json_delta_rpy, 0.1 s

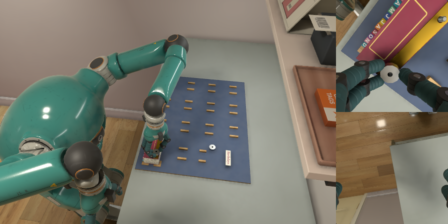R 371 -345 1072, 0 0 -100, 0 100 0, 126, tips 0 -75 146, 12 74 147, -12 74 147. L 391 17 890, 0 0 -100, 69 72 0, 17, tips 0 17 145, 12 -17 146, -12 -17 146. Base. Camera 615 -611 1754, -19 68 -70, 96 27 0

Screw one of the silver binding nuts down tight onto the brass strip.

{"left": {"position": {"x": 0.6, "y": -0.2, "z": -0.1}, "rotation": {"roll": 0.0, "pitch": 0.0, "yaw": -12.4}, "grip": 0.01}}
